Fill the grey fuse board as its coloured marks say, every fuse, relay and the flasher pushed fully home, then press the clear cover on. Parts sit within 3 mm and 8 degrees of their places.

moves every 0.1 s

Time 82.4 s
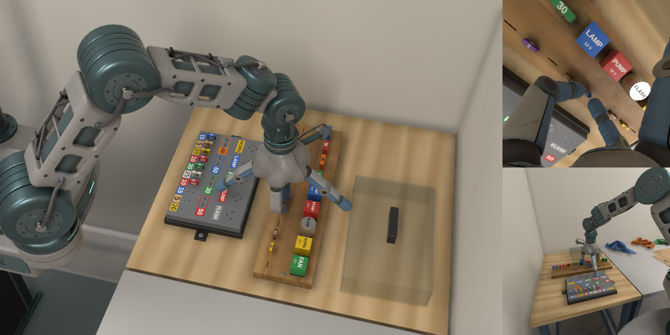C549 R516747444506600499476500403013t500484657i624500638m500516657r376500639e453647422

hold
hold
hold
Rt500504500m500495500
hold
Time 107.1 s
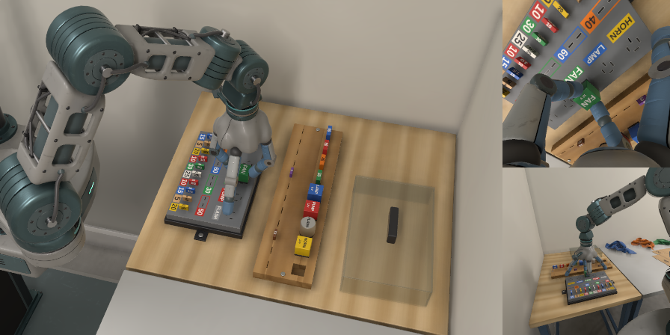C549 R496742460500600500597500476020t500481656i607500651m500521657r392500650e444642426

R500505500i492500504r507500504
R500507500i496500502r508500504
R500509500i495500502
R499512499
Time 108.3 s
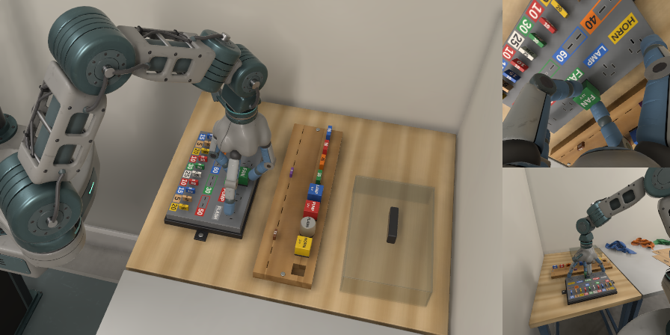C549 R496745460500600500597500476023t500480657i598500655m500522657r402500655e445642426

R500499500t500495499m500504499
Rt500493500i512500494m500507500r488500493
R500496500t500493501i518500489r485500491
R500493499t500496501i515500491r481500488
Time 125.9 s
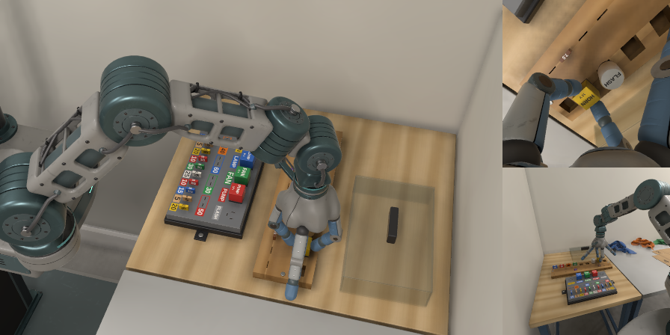C549 R525746420500600500597500476024t500478657i621500641m500522657r379500641e460652411

R500476500i496500504r504500504
R499472502
R498474507i496500503r505500504
R493480521i498500502r502500502e490493507
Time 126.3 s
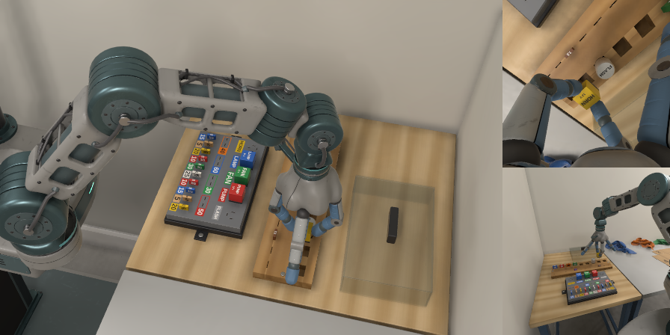C549 R525736421500600500597500476024t500479658i618500644m500522658r382500644e457648411

R487486536499500500500e489494513
R481492550i498500501
R477497560i500500499
R474499569i499500500
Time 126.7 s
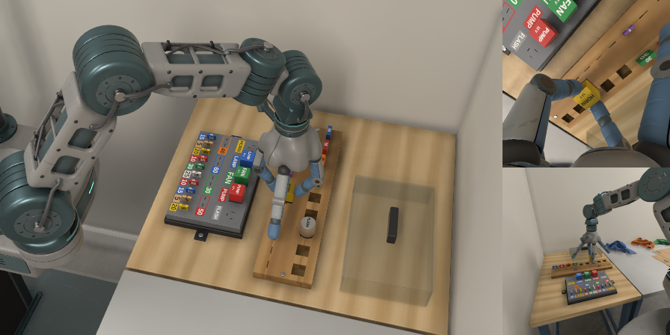C549 R516732444500600499597500476024t500479658i615500645m500522658r383500645e452645419

R473499572i496500502
R474500570
R476501565
R479503554
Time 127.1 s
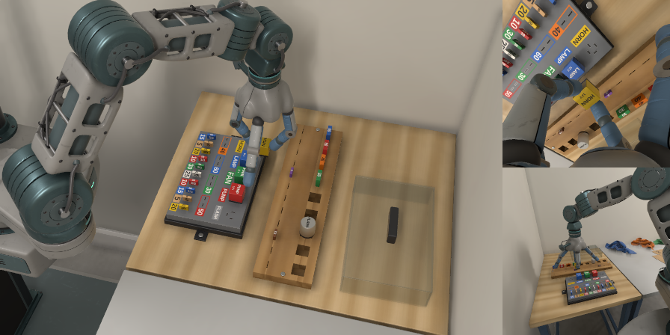C549 R505732473500600499597500476024t500479658i612500647m500522658r383500645e450643432

R483507543
R490513526
R496517512
R499517503
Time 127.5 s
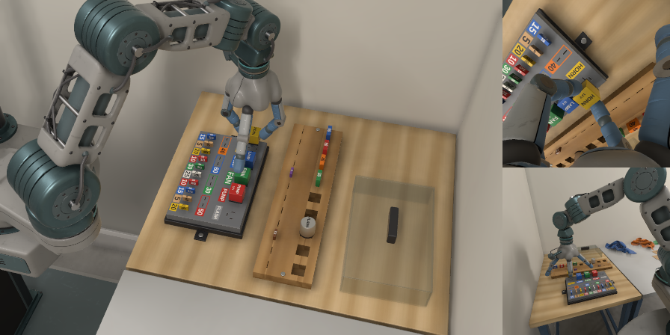C549 R501738483500600499597500476024t500479658i611500647m500522658r383500645e451645440

R500513500
R500507500
hold
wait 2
R500501499
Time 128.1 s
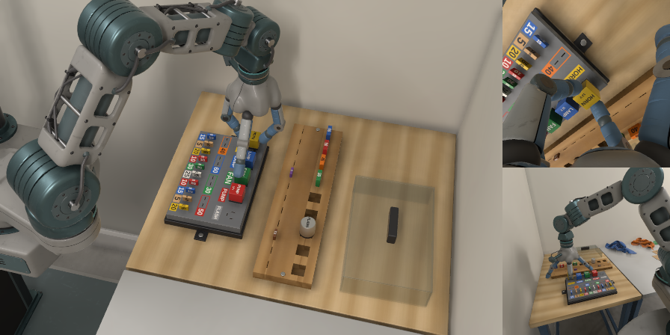C549 R501741483500600499597500476024t500479658i611500647m500522658r383500645e452646440

R500504500
R500506500e502505501
R500505501496500501500e504508508
R500503501491500502500
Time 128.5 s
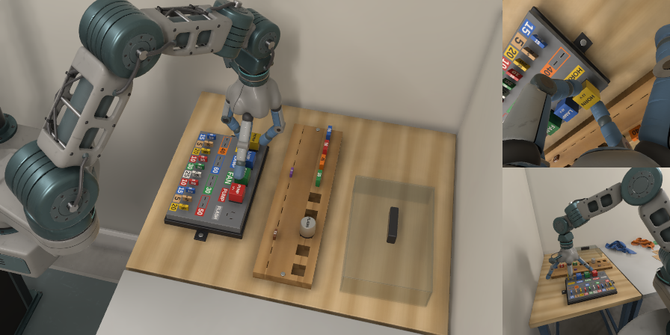C549 R501742483499600497597500476024t500479658i611500647m500522658r383500645e453647441

R500503502489500503500
R500503501490500502500
R500503500494500501500
hold
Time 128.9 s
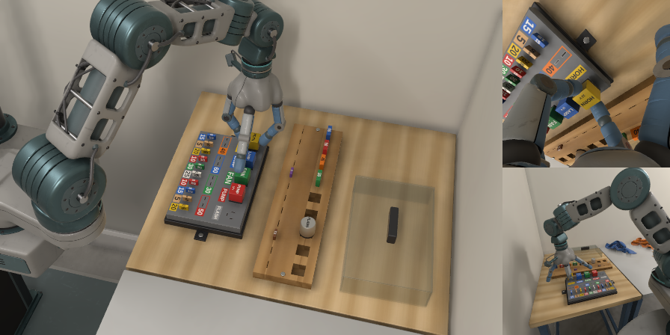C549 R501743483497599486597500476024t500479658i611500647m500522658r383500645e455650449

hold
hold
Rt500512494i501500500m500481490r499500499
Rt500524486i500500501m500464477r500500499
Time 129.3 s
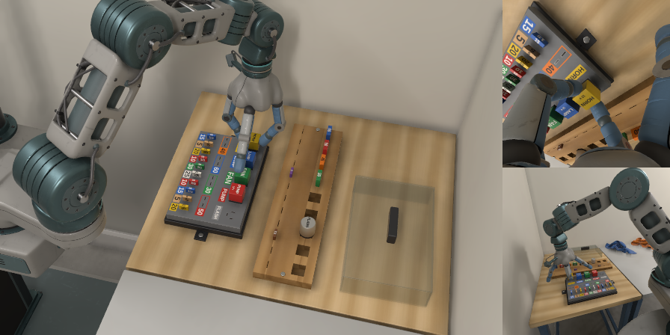C549 R501743483497599485597500476022t500480657i612500647m500521658r383500645e455650449

R500503500t500534476i498500502m500451459r502500502
R500504500t500534475i493500504m500450456r506500504
R500506500t500533476i493500505r507500505
R499509500t500532477i493500504r507500505
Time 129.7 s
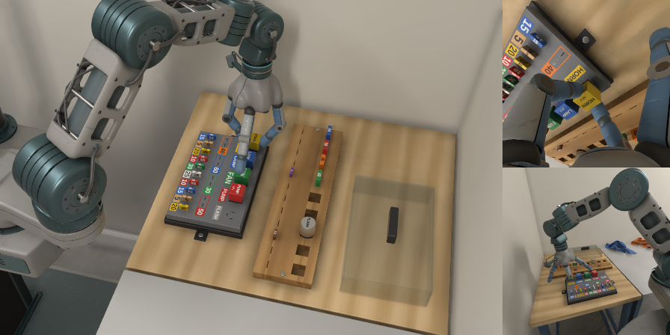C549 R502743483497599485597499476020t500482655i607500651m500521658r388500648e455650449

R499510499t500532478i493500504r507500505
R499511499i496500502r507500504
R499513500t500533477i496500502r503500502
R499514500
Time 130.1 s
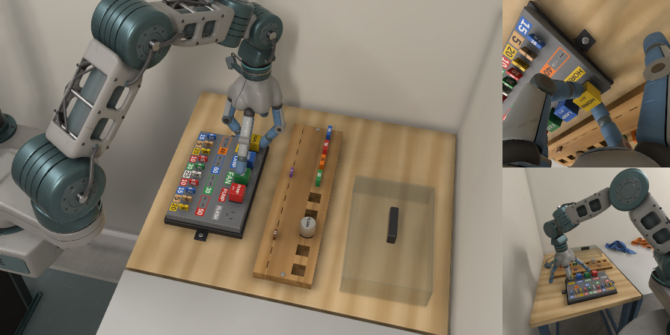C549 R502744483497599485597499476020t500482655i601500654m500521657r395500653e455650449

Ri497500501r501500501
R499513499i497500501r501500500
Rm500450457r498500499
hold
R499509500t500526484m500459470r501500500
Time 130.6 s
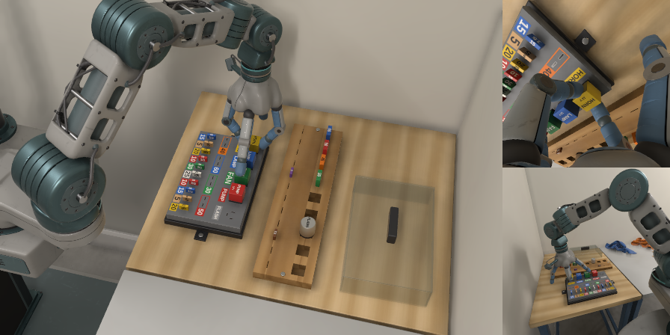C549 R501745483498599485597499476020t500482655i597500656m500521657r394500652e455651449

R499504500t500509496m500484493r502500501
R499500500t500499500m500501500
R500499500t500497500m500503500
R500499500t500495500m500504500
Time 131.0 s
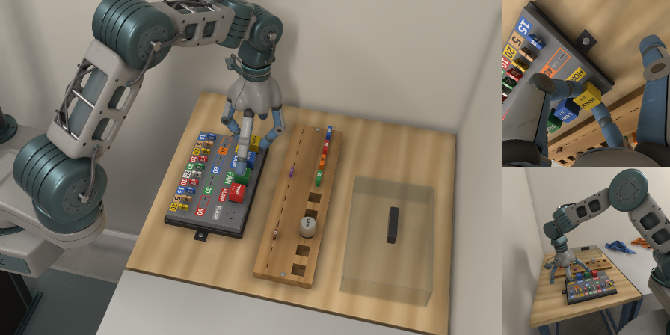C549 R501745483497599485597499476025t500480656i597500656m500524658r395500653e455650449

R500499500t500491500i513500493m500506499r491500494
R500498500t500492501i518500490m500506499r488500492
R500495500m500503500r485500489
R500491500i514500490
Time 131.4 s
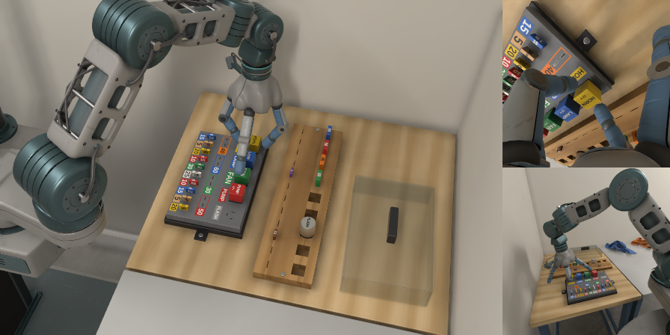C549 R501744483497599485597500476040t500471657i612500648m500530657r385500646e455650449

R501487499t500500501i511500491r493500494
R504483498t500500501r495500495
R508481497i505500496
R510483497
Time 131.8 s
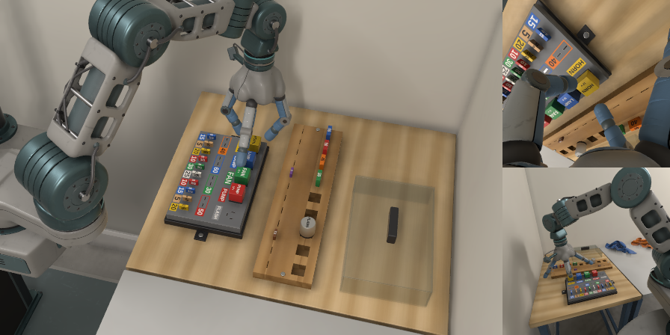C549 R503737482497599485597500476040t500471658i623500639m500530658r377500639e454648448

R507490498
hold
hold
hold
Rt500497501i499500501m500503501r501500501
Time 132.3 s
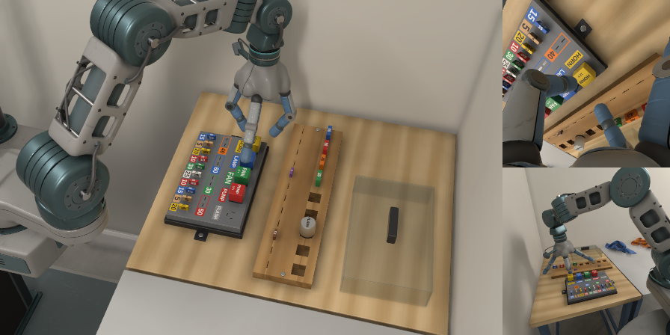C549 R505734482496599485597500476040t500471658i624500638m500530658r376500639e455648448

Rt500481505i492500507m500518505r508500507
Rt500459505i481500513m500541505r519500513
Rt500450500i474500516m500555500r526500516
Rt500456495i477500513m500547495r523500513
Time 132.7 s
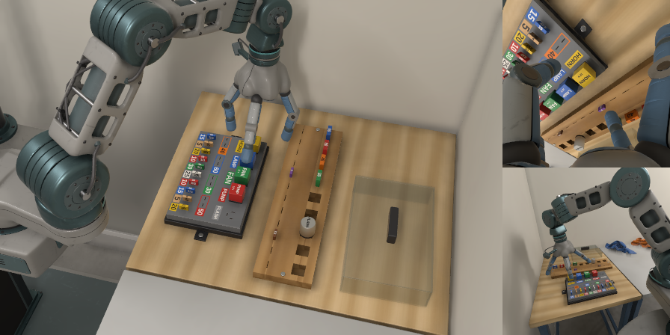C549 R505735482496599485597500476095t500441664i612500648m500555663r388500648e455648448

Rr514500507
hold
hold
hold
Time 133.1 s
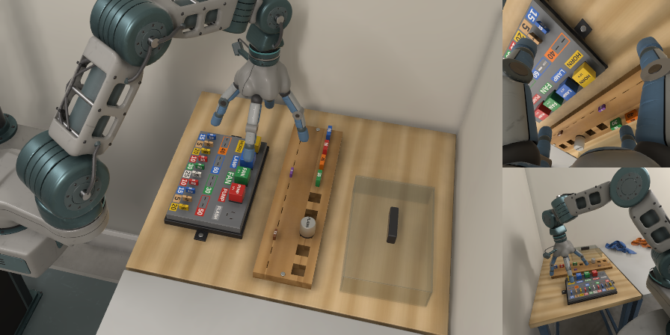C549 R505735482496599485597500476160t500407658i594500657m500593658r406500657e455648448

R501500499500497500500t500511499i488500500m500489500r513500500
R503501498500493501500i488500500m500488500
R506501498501488501500t500510499i489500499m500489499r511500499
R509501498501482501500t500511499i490500499m500490499r511500499
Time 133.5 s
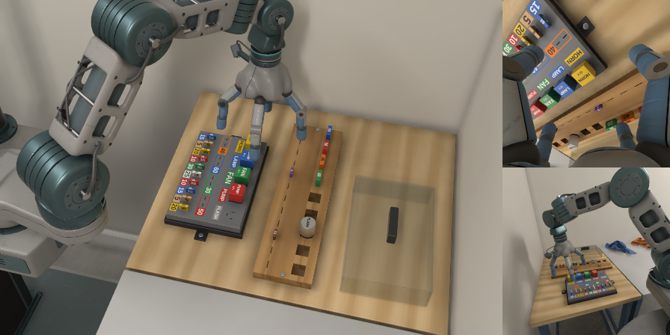C549 R506735481497599484599501483146t500417657i583500658m500583658r417500658e455648448

R512501497501476502500t500512500i489500500m500489500r512500500
R514502496501472502500t500513500i488500500m500488500r513500500
R516503496502467502500t500513500i488500500m500488500r513500500
R517502495502464502500t500513500i488500500m500488500r512500500
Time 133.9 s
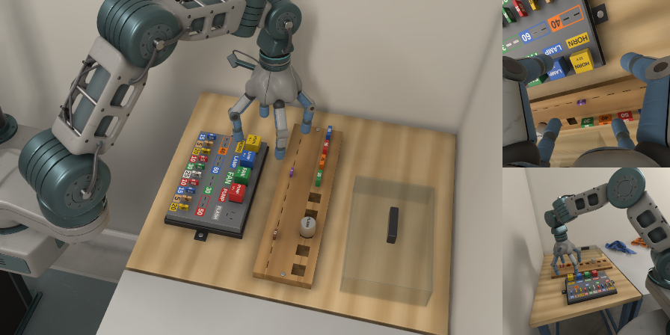C549 R511736480500599486598503520119t500432657i571500658m500570658r430500657e457649448

R519502494502461502500t500513500i488500500m500488500r512500500
R520503494502459503500t500512500i488500500m500488500r512500500
R521503494502458503500t500512500i488500500m500488500r512500500
R521503494502457502500t500512500i488500500m500488500r512500500
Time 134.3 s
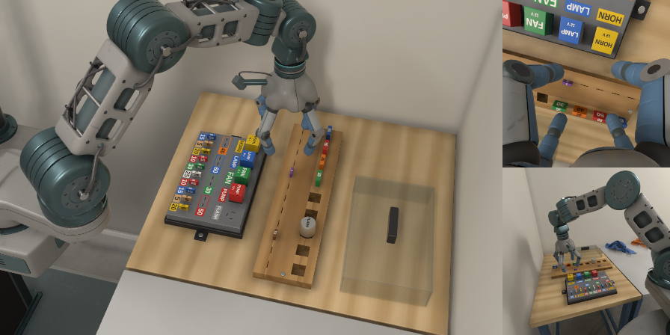C549 R519737478503599490570505571089t500448657i557500658m500556658r445500657e461650447

R520503494502458502500t500512500i488500500m500488500r512500500e511509494
R520503494502459503500t500512500i488500500m500488500r512500500e512511493
R519503494502460503500t500512500i488500500m500488500r512500500
R519503494502462502500t500512500i487500500m500487500r512500500
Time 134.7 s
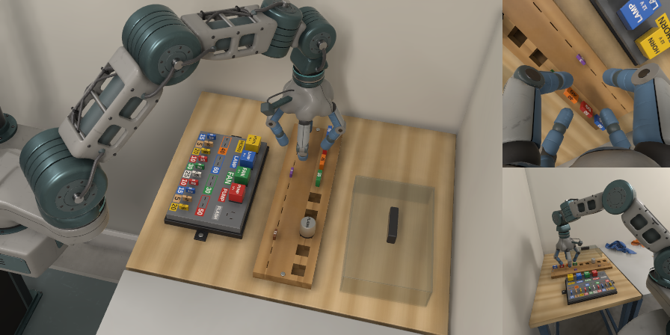C549 R528738476503600495516505599060t500463657i543500658m500542658r459500657e467654444

R517502495502465502500t500511500i487500500m500488500r512500500
R515502496502469502500t500505500i487500500m500487500r512500500
R512503497502474502500t500504500i494500500m500494500r505500500
R511504497501479501500i494500500m500494500r505500500
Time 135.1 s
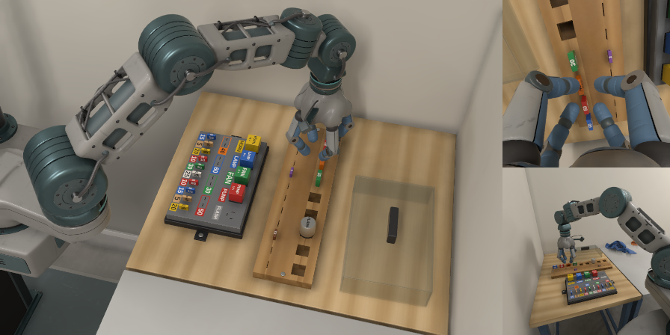C549 R536739474501600499463501593033t500475657i527500658m500527658r473500658e472658443

R508504497501485500500t500507497i490500496m500490496r509500496
R504504499501491500500t500501500i497500500m500498500r503500500
R502502499500495500500
R501501500
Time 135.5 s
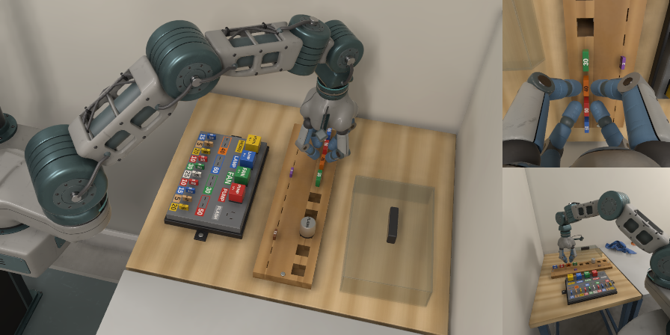C549 R538741473500600500448500586026t500478657i522500657m500522657r478500657e474660443

hold
Rt500499500i501500500
R499501500
R499507500
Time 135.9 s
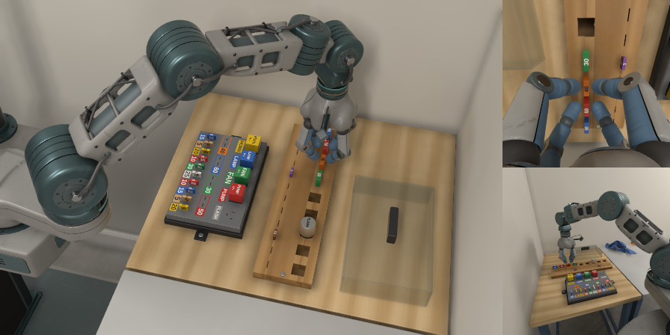C549 R538741473500600500448500585028t500476657i524500658m500524658r477500657e474660443

R500513500
R500516500
R500515500
R500510500
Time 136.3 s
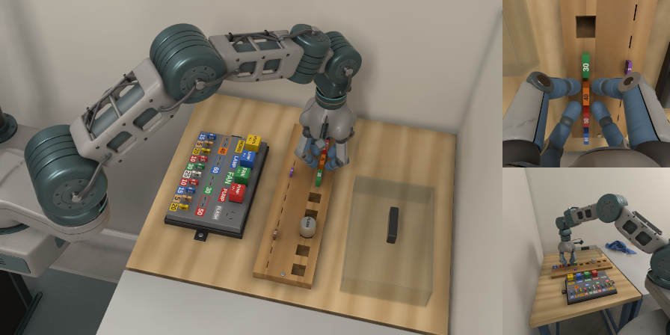C549 R538748473500600500448500585028t500476657i524500658m500524658r477500657e475662444

R500507500
hold
hold
hold
Rt500505500i495500500m500495500r505500500
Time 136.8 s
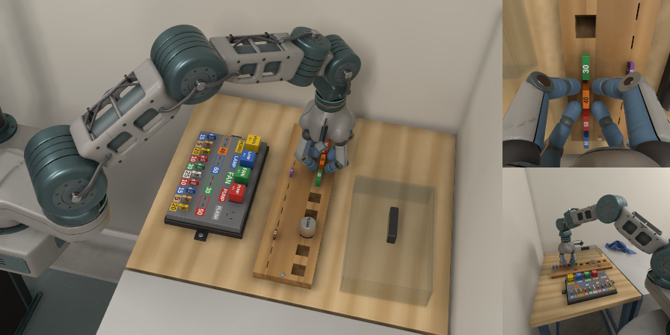C549 R538749473500600500448500585028t500476657i524500658m500524658r477500657e475662444

hold
Rt500505500i495500500m500494500r505500500
Rt500505500i495500500m500494500r505500500
Rt500505500i495500500m500494500r505500500
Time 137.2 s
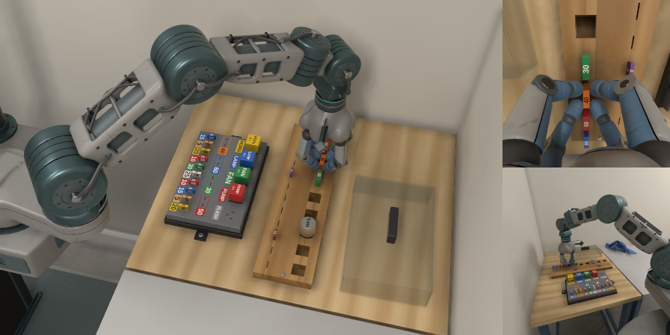C549 R538749473500600500448500585017t500482658i519500658m500518658r482500658e475662444

Rt500501500i498500499m500498499r502500499
Rt500513492i478500487m500478487r522500487
Rt500526482i461500470m500461469r539500470
Rt500533474i453500456m500452455r547500456
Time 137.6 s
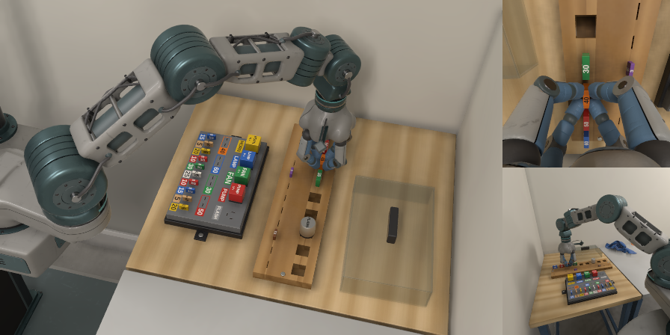C549 R538749473500600500448500585012t500485656i516500657m500516657r484500657e475662444

Rt500531476i455500458m500454457r546500458
R500493500t500530477i455500459r545500459
R500480499t500530478
R498471500
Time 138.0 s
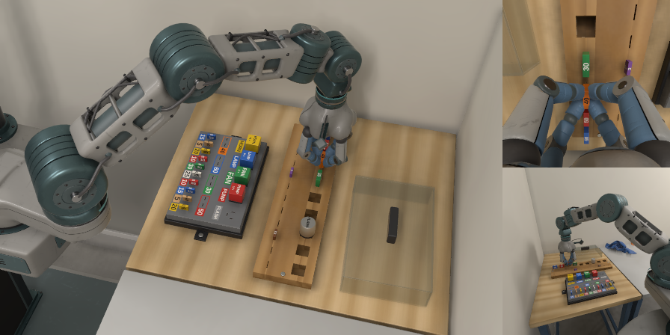C549 R538747473500600500448500585009t500486655i515500656m500514656r486500656e475661443

R495470501
R482474506
R463479511e472480493
R445485515
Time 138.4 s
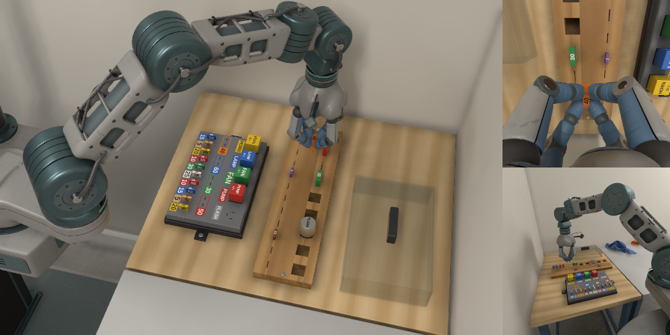C549 R530734475501600500448501585009t500486655i515500656m500514656r486500656e467654442

R432492518
R426500521
R426508521
R438515517
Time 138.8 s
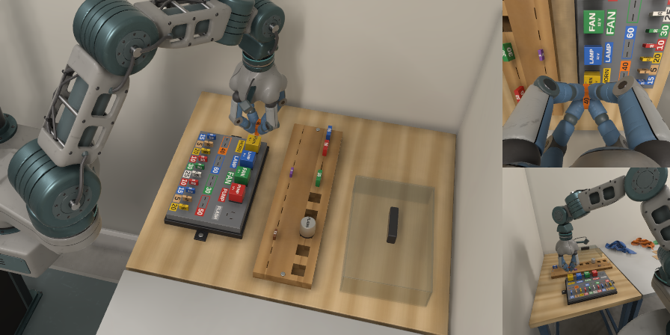C549 R500733484501600500448501585009t500486655i515500656m500514656r486500656e449643439

R454521512
R472521507
R488517503
R497510501
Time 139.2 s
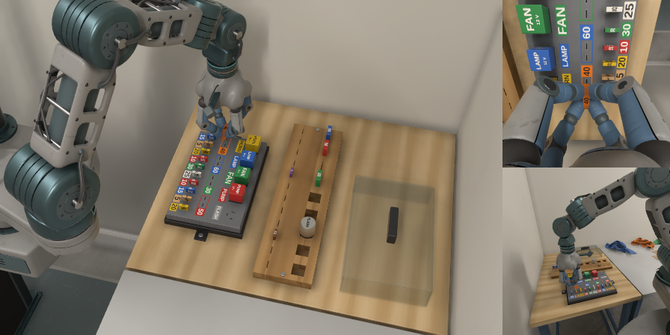C549 R487741487501600500448501586009t500486655i515500656m500514656r486500656e444642440

R500505500
hold
hold
hold
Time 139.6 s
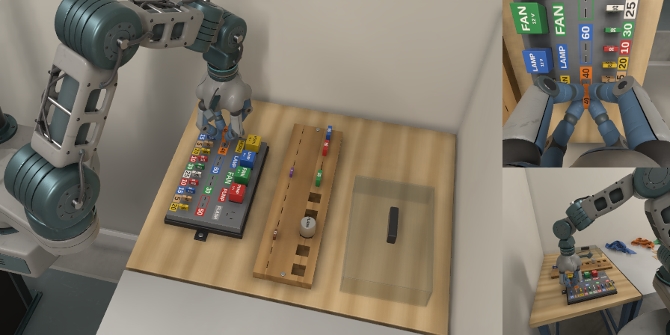C549 R487743487500600500448500586009t500486655i515500656m500514656r486500656e445643440

R501500500501500501500
R501500500501500503500
R501500500
R501501501
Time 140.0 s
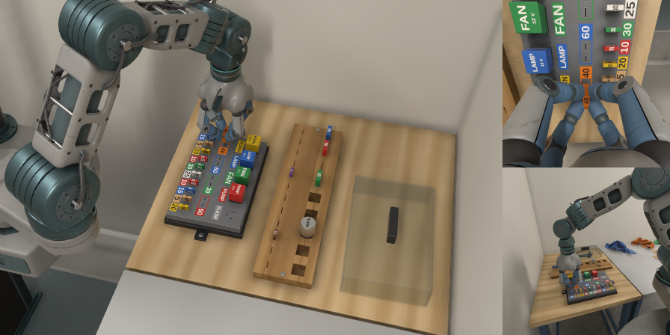C549 R487743487498600501448498585009t500486655i515500656m500514656r486500656e446643440

R500504500
R500506500
R500507500
R500509500
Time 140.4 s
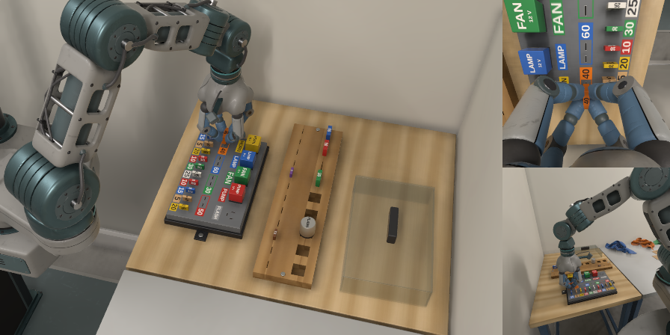C549 R487745487498600501448498585009t500486655i515500656m500514656r486500656e446644441

R500512499
R500513499
R500514499
R500516499
